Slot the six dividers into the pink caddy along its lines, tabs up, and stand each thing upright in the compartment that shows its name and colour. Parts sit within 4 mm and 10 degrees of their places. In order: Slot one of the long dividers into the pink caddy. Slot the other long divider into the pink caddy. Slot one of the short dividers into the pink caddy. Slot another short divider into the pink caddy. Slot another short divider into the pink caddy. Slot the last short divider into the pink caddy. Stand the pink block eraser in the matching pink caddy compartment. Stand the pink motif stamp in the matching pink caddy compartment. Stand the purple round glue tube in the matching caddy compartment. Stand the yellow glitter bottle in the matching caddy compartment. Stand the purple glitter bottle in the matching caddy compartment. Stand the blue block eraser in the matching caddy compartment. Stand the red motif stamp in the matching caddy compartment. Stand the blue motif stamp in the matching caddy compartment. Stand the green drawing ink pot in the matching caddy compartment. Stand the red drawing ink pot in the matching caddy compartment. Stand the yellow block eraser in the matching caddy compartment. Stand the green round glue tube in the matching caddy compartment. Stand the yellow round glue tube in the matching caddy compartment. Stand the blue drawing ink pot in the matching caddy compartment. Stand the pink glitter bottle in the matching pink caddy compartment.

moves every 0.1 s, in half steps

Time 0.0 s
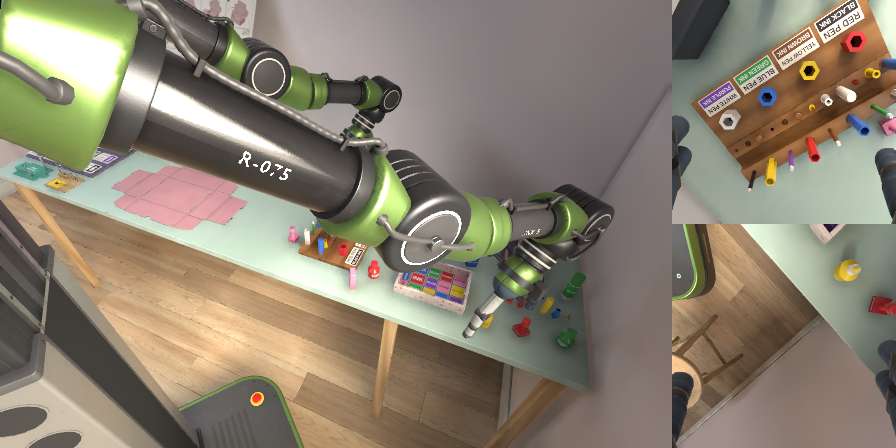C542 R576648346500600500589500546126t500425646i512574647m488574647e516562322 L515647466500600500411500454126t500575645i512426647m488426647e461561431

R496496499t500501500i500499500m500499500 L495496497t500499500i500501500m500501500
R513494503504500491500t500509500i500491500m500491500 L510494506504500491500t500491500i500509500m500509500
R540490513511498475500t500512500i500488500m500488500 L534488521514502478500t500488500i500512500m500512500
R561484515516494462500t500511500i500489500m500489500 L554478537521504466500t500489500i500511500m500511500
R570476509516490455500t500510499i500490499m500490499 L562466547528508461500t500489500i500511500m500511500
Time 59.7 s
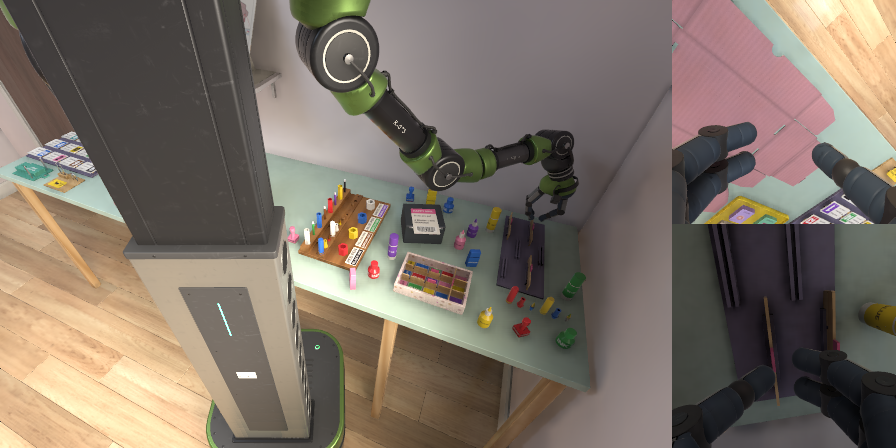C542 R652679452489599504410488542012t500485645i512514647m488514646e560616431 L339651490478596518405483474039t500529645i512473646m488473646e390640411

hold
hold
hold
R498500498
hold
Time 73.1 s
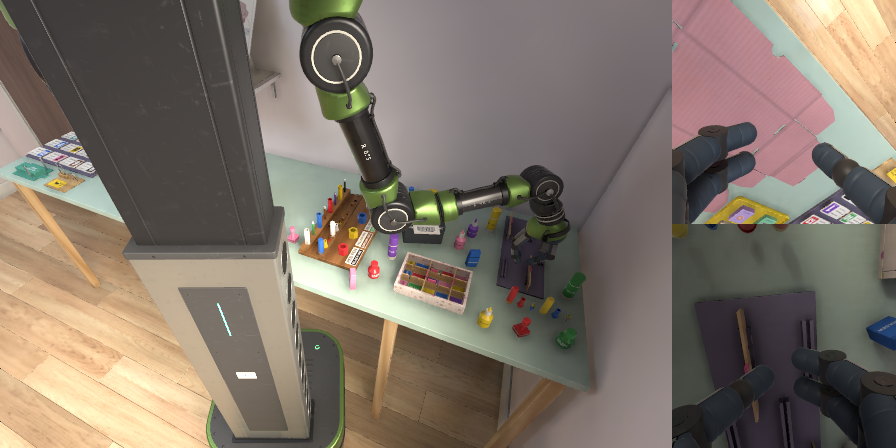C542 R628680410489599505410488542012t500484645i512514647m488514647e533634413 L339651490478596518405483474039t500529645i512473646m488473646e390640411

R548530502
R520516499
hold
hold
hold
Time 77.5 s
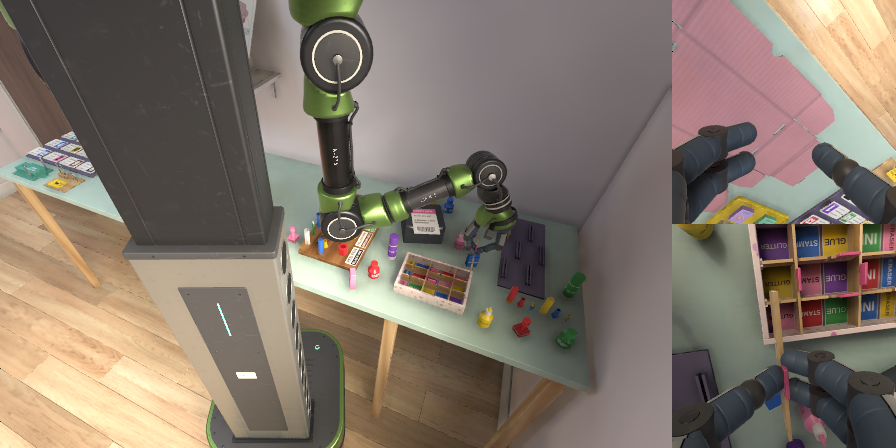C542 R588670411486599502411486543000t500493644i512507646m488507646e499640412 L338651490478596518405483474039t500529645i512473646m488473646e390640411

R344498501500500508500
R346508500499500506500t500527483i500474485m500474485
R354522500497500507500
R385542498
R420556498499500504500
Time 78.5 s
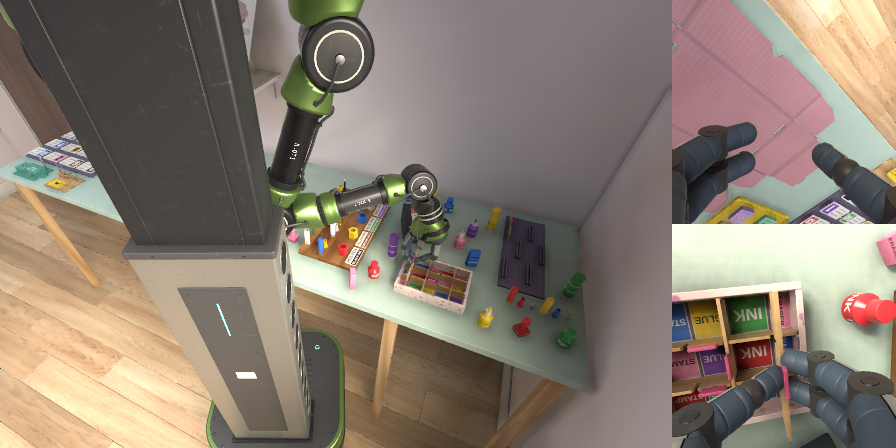C542 R551679411481598501411482543000t500493644i512506646m488506646e462633408 L338651490478596518405483474039t500529645i512473646m488473646e390640411

hold
hold
hold
R504502499
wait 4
R500506498
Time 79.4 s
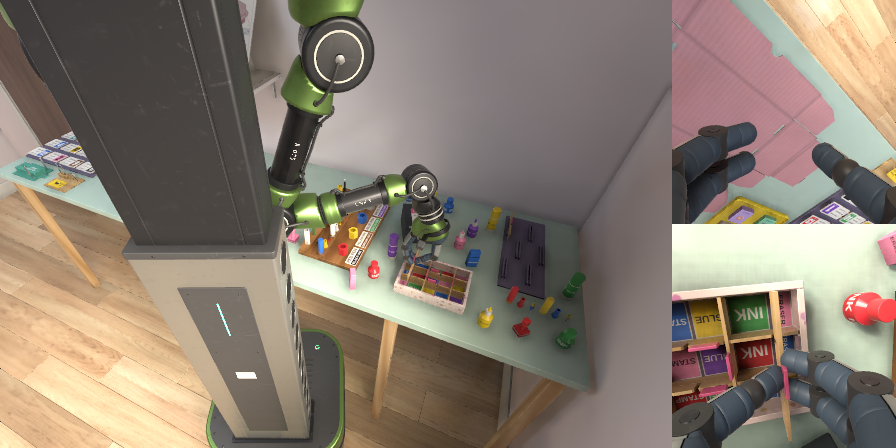C542 R552679411481598501411482543000t500493644i512506646m488506646e462633408 L338651490478596518405483474039t500529645i512473646m488473646e390640411

R498512498
R498516498
R500518498
R502514498
R502512498
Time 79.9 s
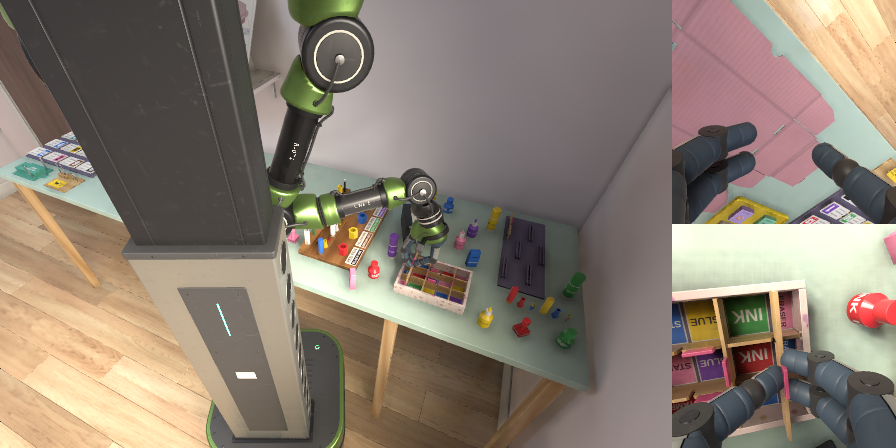C542 R551682411481598501412482543000t500493644i512506646m488506646e462632408 L338651490478596518405483474039t500529645i512473646m488473646e390640411

R502508500
R500504502
hold
R502500502502500498500
R502502500503500497500
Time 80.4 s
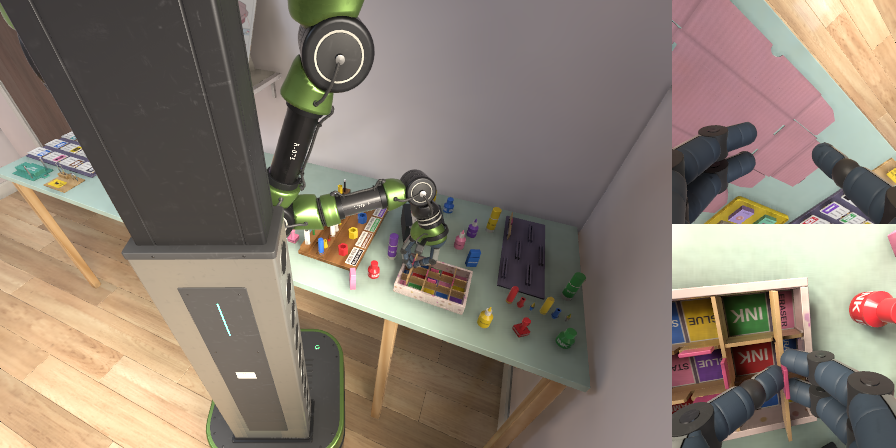C542 R552683412481598501411482543000t500493644i512506646m488506646e462632407 L338651490478596518405483474039t500529645i512473646m488473646e390640411

R500504498507500496500
R500506498507500496500t500527484i500473484m500474484
R499508496507500496500
R500510498505500497500
R500512498
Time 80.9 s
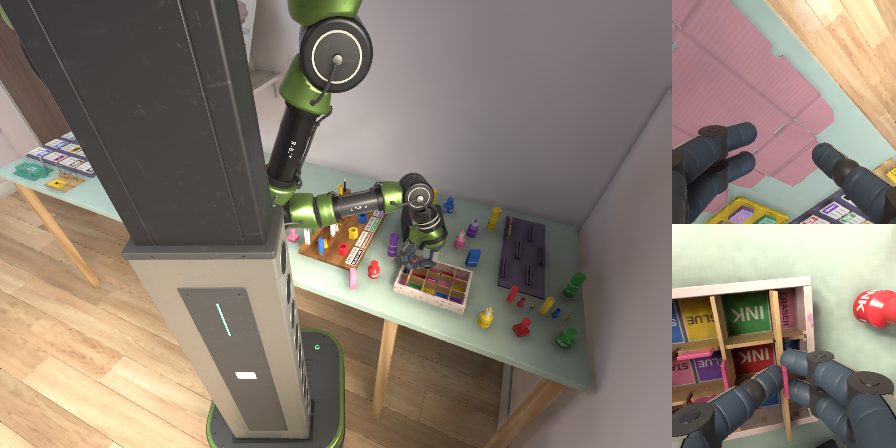C542 R552684411483598506411483542000t500493644i512506646m488506646e460632409 L338651490478596518405483474039t500529645i512473646m488473646e390640411

hold
hold
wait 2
R500502500
R500506500
R500508500
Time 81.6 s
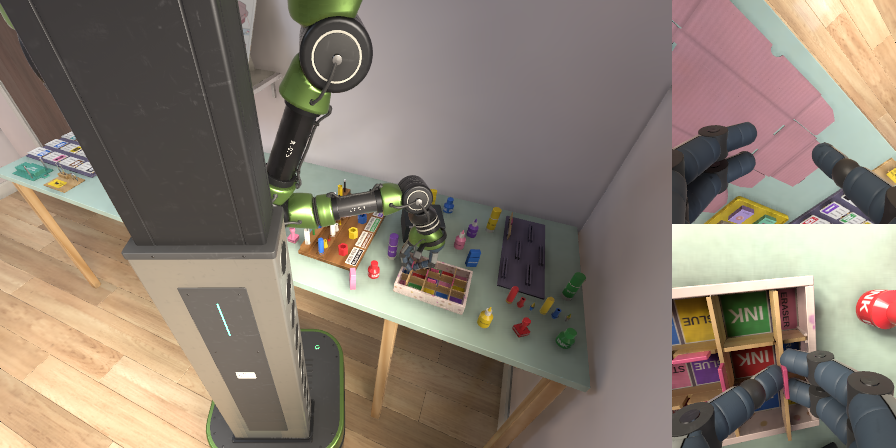C542 R551686411484598506411483542000t500493644i512506646m488506646e459631410 L338651490478596518405483474039t500529645i512473646m488473646e390640411

R502510500
R502510500
R502510500
R502510500
R500508500
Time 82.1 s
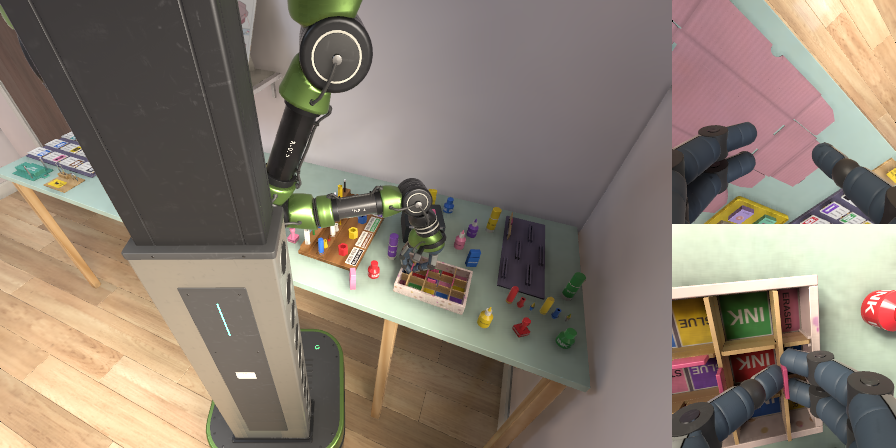C542 R551688411484598506411483542000t500493644i512506646m488506646e459631410 L338651490478596518405483474039t500529645i512473646m488473646e390640411

R500506500
hold
hold
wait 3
Rt500519490i500480490m500481490
Rt500506498i500494498m500494498
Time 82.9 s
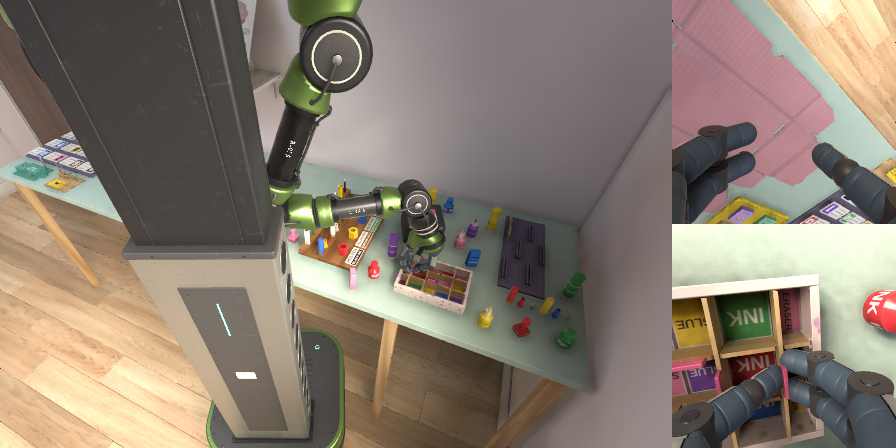C542 R551689411484598506411483542000t500493644i512506646m488506646e459631410 L338651490478596518405483474039t500529645i512473646m488473646e390640411

Rt500499500i500501500m500501500
Rt500498500i500502500m500502500
Rt500497499i500503499m500503499
Rt500496499i500505499m500505499
Rt500494500i500506500m500505500
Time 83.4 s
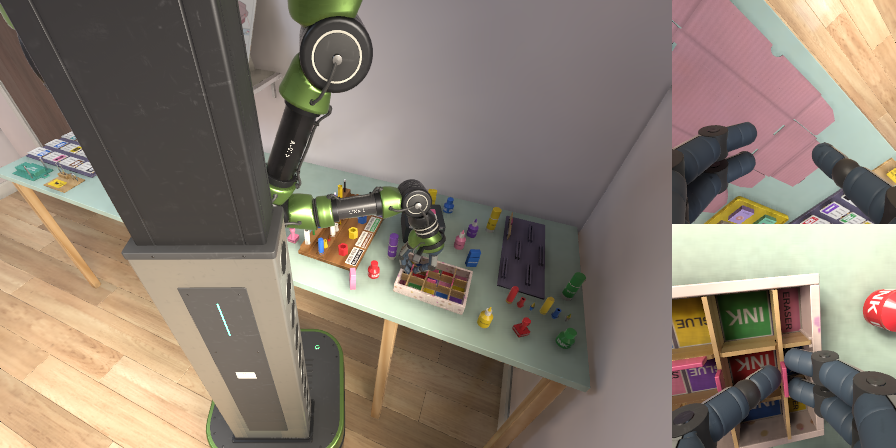C542 R551689411484598506411483542003t500489644i512509646m488509646e459631410 L338651490478596518405483474039t500529645i512473646m488473646e390640411

Rt500496501
hold
Ri500501500
Rm500501500
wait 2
R504480499
R514458499
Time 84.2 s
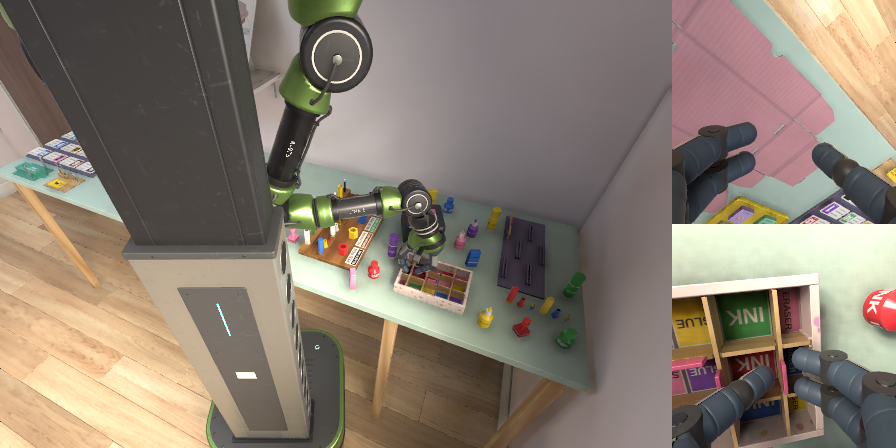C542 R551688411484598506411483542012t500485645i512514646m488514646e459631410 L338651490478596518405483474039t500529645i512473646m488473646e390640411

R546444504500508498500
R580442508497518497500
R612436514495536497500
R625432517493552495500
R617432517493560495500
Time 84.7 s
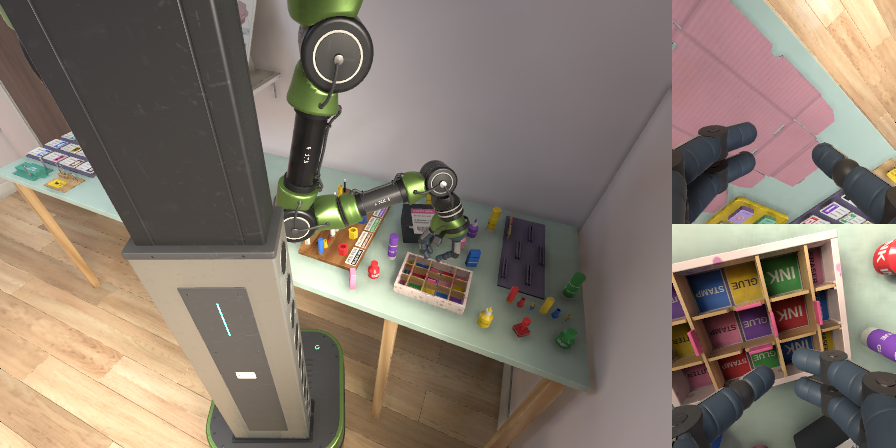C542 R568675413487599506419486557012t500485645i512514646m488514646e478638410 L338651490478596518405483474039t500529645i512473646m488473646e390640411

R600438514491560496500
R592444510490564494500
R599448504490572492500
R618456494492576481500
R636468483491576471500
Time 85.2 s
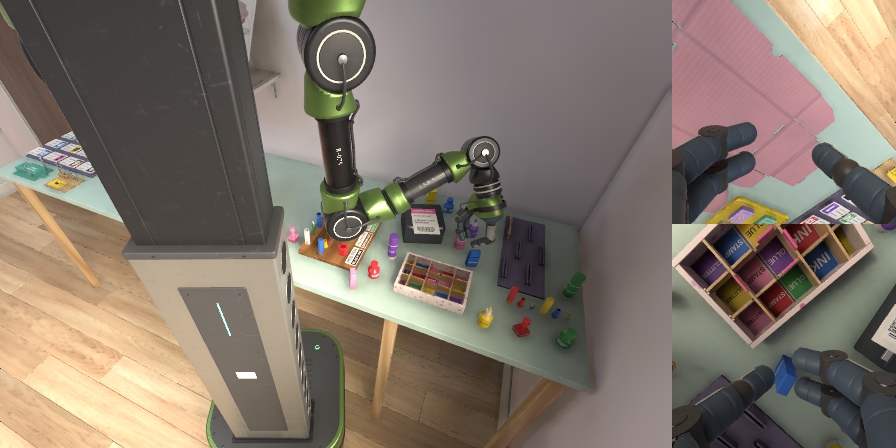C542 R590664415495600504455494589012t500485645i512514646m488514646e506640413 L338651490478596518405483474039t500529645i512473646m488473646e390640411

R639484472492574465500
R636496465495574462500
R616508468498566466500
R601514473503560469500
R604522487511562467500
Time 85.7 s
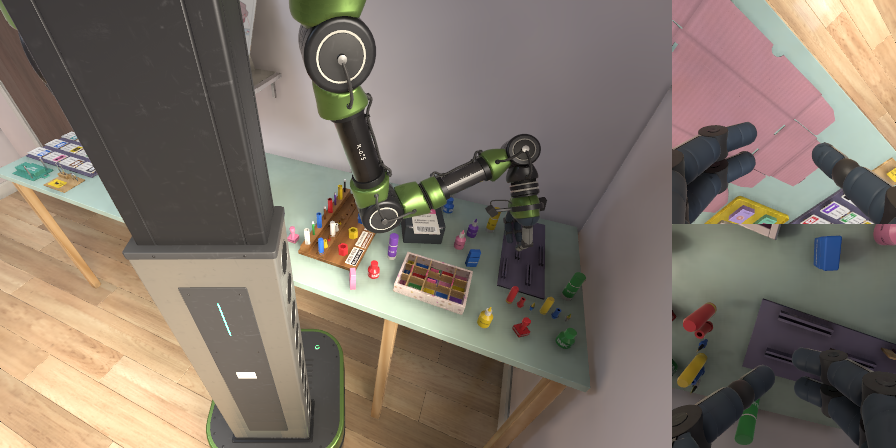C542 R617664409520598498504501600012t500485645i512514646m488514646e526636416 L339651490478596518405483474039t500529645i512473646m488473646e390640411

R618528504518568463500
R629532526528574463500
R630534548540576466500
R618532569547576473500
R602532586551576482500
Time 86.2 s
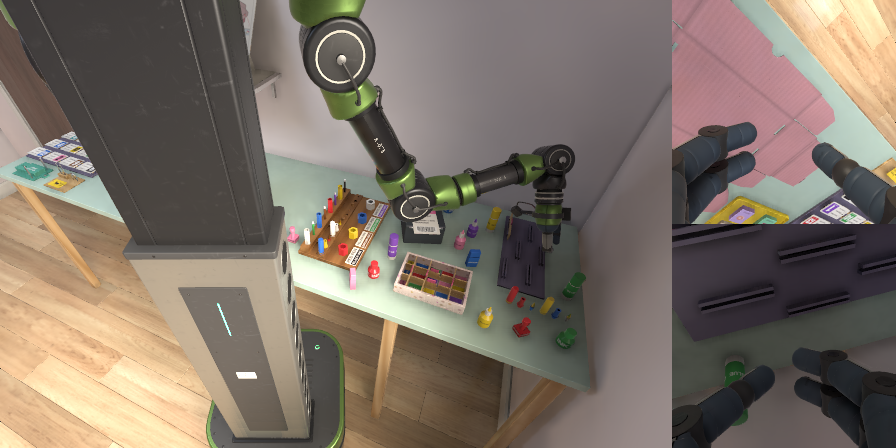C542 R643670416542591501550476583012t500485645i512514646m488514646e544629418 L339651490478596518405483474039t500529645i512473646m488473646e390640411

R579530597554576494500
R560528601552578505500
R539526600546580514500
R520522596540582522500
R498520589531582528500
